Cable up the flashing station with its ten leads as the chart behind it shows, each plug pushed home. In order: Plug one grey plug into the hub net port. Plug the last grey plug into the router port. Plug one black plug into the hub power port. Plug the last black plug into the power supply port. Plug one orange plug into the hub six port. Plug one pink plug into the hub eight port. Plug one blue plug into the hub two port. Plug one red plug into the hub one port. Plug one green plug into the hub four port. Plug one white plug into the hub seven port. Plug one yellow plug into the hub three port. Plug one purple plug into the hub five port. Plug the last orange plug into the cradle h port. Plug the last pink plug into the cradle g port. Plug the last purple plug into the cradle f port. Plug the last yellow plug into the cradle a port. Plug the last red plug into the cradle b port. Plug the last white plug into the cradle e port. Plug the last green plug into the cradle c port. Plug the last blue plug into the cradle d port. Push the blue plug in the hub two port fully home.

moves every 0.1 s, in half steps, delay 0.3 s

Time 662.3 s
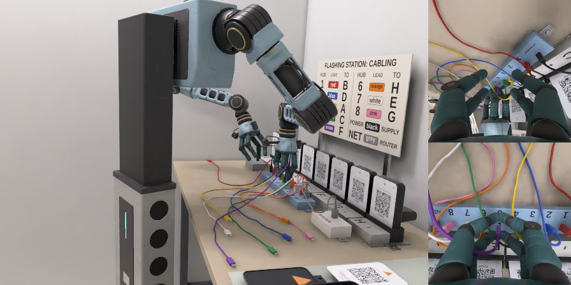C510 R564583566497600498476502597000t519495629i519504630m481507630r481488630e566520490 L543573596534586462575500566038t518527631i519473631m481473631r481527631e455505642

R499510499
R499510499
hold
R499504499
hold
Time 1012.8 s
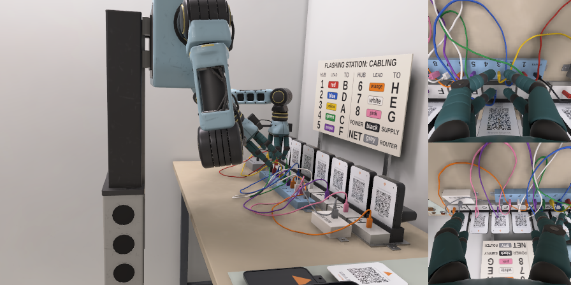C510 R541557521569571515479500598112t519434631i519566631m481566631r481434631e504535439 L560571585499600500480500598012t519514631i519486631m481485631r481514631e491515616

hold
hold
hold
L499504499t500499499i500501499m500502499r500498499
L500512497t500499500i500501500m500501500r500499500
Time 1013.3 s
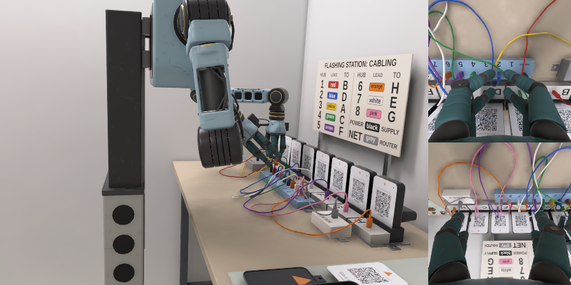C510 R541557521569571515479500598112t519434631i519566631m481566631r481434631e504535439 L559571592499600500480500598012t519514631i519486631m481485631r481514631e488514619

L500522497
L500532497501498499500
L500538497
L500540497
L499536499
L499530499
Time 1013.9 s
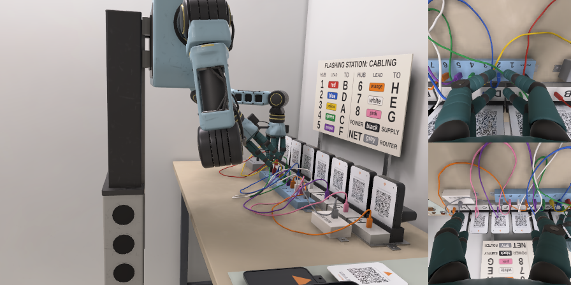C510 R541557521569571515479500598112t519434631i519566631m481566631r481434631e504535439 L559574592499600500480500598010t519513631i519487631m481486631r481513631e488514618

L499526499
L497522497
L497516497
L499512499
L499506499
